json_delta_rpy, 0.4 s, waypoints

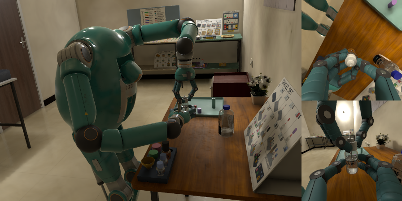R 394 -9 138, 1 100 -6, 100 -1 -1, 27, tips 0 -22 145, 12 22 146, -12 22 146. L 397 0 185, -3 2 -100, 82 57 -1, 18, tips 0 18 145, 12 -19 147, -12 -16 146. Base. Camera 627 -1092 587, -32 88 -34, 95 31 -8

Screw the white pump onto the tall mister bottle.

{"right": {"position": {"x": -0.2, "y": -0.1, "z": -0.2}, "grip": 0.08, "thumb": {"thumb_x": 0.0, "thumb_y": 28.8, "thumb_z": -14.1}, "index": {"index_x": 0.0, "index_y": -23.7, "index_z": -9.2}, "middle": {"middle_x": 0.0, "middle_y": -24.0, "middle_z": -9.2}}, "left": {"position": {"x": -0.5, "y": -2.2, "z": -0.8}, "rotation": {"roll": 0.3, "pitch": -0.1, "yaw": -38.3}, "grip": 0.02, "thumb": {"thumb_x": 0.0, "thumb_y": -19.5, "thumb_z": -8.2}, "index": {"index_x": 0.0, "index_y": 15.1, "index_z": -5.0}, "middle": {"middle_x": 0.0, "middle_y": 15.7, "middle_z": -6.7}}, "base": {"forward": 0.1, "left": 0.0, "turn_left": 0.0}}
